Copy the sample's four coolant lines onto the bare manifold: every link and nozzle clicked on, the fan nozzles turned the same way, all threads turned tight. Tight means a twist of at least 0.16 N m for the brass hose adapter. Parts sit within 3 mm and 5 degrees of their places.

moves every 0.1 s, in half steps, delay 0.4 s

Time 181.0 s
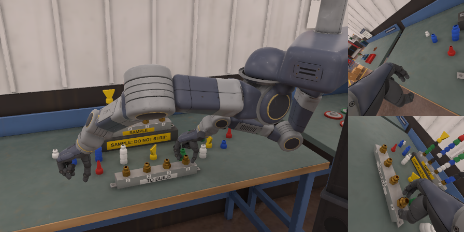C524 R511659516497600503404496529040t515519624i524574625m506574625r490541564l478539558e612634519 L425641455500600501592500462038t515480624i523426625m506427625r490460566l479461560e486547388

R503502500498390497500r500500501
R503500500498388497500
R503498500498394497500
R503496500499408498500
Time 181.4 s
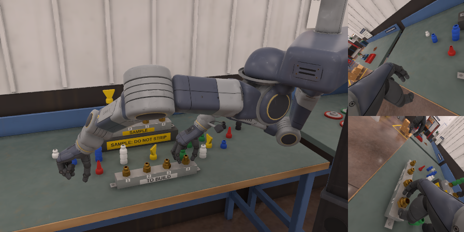C524 R511660516497600501411497455040t515519624i524574625m506574625r490540565l479539559e607629532 L424641455500600500592500462038t515480624i523426625m506427625r490460566l479461560e486547388

R502496499500434500500
R503496498500468500500e466472507
hold
hold
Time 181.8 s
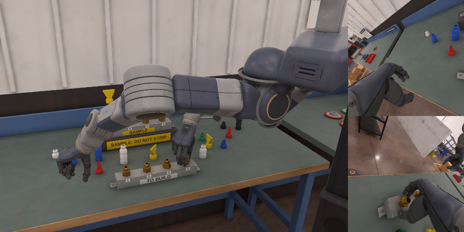C524 R511661516500600499471499404040t515519624i524574625m506574625r490540566l479539559e589616543 L424641455500600500592500462038t515480624i523426625m506427625r490460566l479461560e486547388

hold
hold
hold
hold
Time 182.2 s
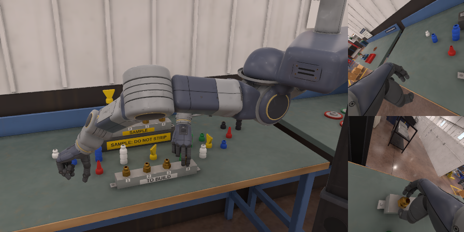C524 R511660516500600499493499400040t515519624i524574625m506574625r490540566l479539559e585612544 L424641455500600500592500462038t515480624i523426625m506427625r490460566l479461560e486547388

R503498500500488500500t500503500i500497500m500497500
R503498500500478500500t500504500i500496500m500495500
Rt500504500i500496500
R504500499500496500500t500504500i500496500m500495500
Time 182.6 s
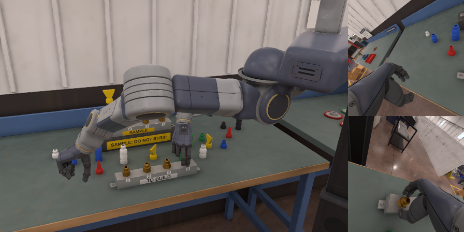C524 R511661516500600499492499400040t515519624i524574625m506574625r490540566l479539559e585612544 L424641455500600500592500462038t515480624i523426625m506427625r490460566l479461560e486547388

Rt500503500i500496500m500495500
Rt500503500i500496500m500495500
R503498500t500503500i500496500m500495500
R503498500498504501500t500504500i500496500m500500499
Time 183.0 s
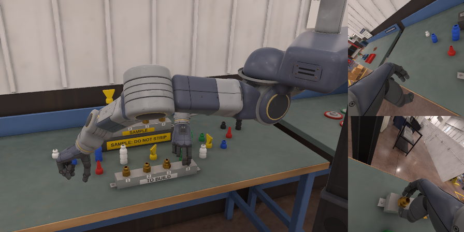C524 R511661516500600499503499400031t515523624i524570625m506569625r490540566l479539559e582610543 L424641455500600500592500462038t515480624i523426625m506427625r490460566l479461560e486547388

R501498502500522500500t500499500i499500500m500499499
R501500502500548500500t500508498i499497499m500495498r500500499
R503500500501576502500t501515496i499494498m499490497r500500497l500500497
R506500501501596502500m499492497l501500497
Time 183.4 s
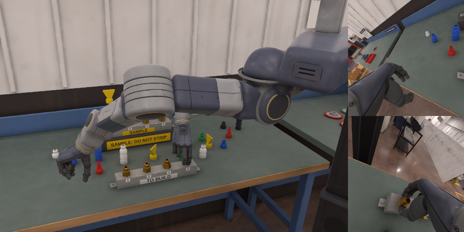C524 R511661516500600498502498400025t515525624i524566625m506566626r490540566l479539559e583611543 L424641455500600500592500462038t515480624i523426625m506427625r490460566l479461560e486547388

R504498499500606500500t503515496i499493498r500500497
R503498498500608500500t504516495i498492497m500492497r500500497l501501498
R503498498501608502500t504518495i498490497l500500498
R503498498501608502500m500492497r500500497l500500498
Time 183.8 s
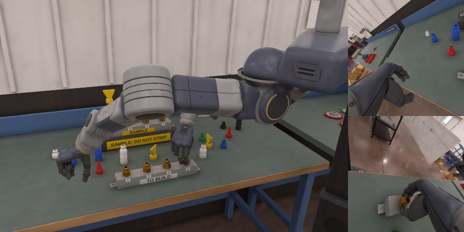C524 R511661516499600499451499413021t513528624i524565625m506564625r490540564l479539557e597621541 L424641455501600500592500462038t515480624i523426625m506427625r490460566l479461560e486547388

R502498499501606502500r500500497l500500498
R500498497501604502500l500501498
R502498499501602502500r500501497l500501498e484508453
R502498499501602502500
